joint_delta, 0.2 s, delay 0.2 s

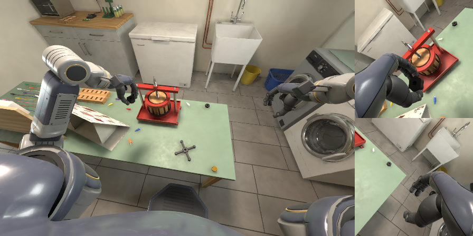R joints 72 77 -55 113 74 -93 21, 445 -296 1132, 0 0 -100, 98 17 0, 42, tips 15 18 124, 24 75 125, 6 75 125, -10 40 66, -22 39 60. L joints 66 66 -51 118 67 -100 20, 432 264 1109, 0 -1 -100, -97 23 0, 28, tips 15 -24 124, 23 -67 126, 6 -67 126, -10 -43 56, -22 -42 51. Torso joints 619. Base. Camera 105 11 1470, 58 9 -81, 15 -99 0

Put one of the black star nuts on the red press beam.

R500500500500500500500499t500500500m500500500r500500499l500500500 L529554518447537504487484t501485497i499509498m500507498r500500500l500500500 B500500500
